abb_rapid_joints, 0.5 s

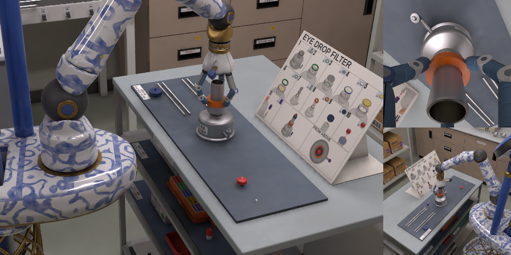R joints -6 28 25 100 -14 55 -90, 480 198 126, 1 0 -100, -58 81 0, 54, tips 0 -34 146, 30 17 146, -31 18 146. Torso joints 488. Base. Camera 103 -1398 949, 16 86 -49, 98 -17 2
MoveAbsJ [-5.9,27.6,24.9,99.9,-13.6,55.1,-89.7], vmax, fine, tool0;
g_MoveTo 53.6;
Set_thumb [0.0,-33.6,146.2];
Set_index [30.3,17.4,145.9];
Set_middle [-30.7,18.4,146.1];
Set_torso [487.7];
Set_base [0.0,0.0,0.0];

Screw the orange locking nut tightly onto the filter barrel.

MoveAbsJ [-16.1,26.3,11.3,99.9,-5.8,54.1,-32.3], vmax, fine, tool0;
g_MoveTo 38.5;
Set_thumb [0.0,-19.9,142.2];
Set_index [14.6,8.3,140.9];
Set_middle [-14.3,6.6,140.1];
Set_base [-0.1,0.2,0.0];
